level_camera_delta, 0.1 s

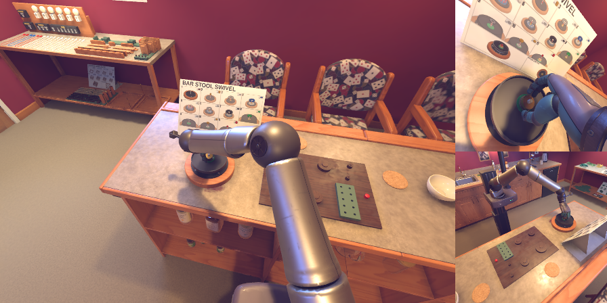R -80 687 618, 2 100 4, 45 -4 89, 40, tips 15 19 125, 23 75 125, 6 74 125, -10 41 65, -22 39 59. Base. Camera 774, 0 73 68, 100 0 0

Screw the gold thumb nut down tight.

R500500500500493500501t500500500i501500500m500500500r500499501l500500501 B500500500
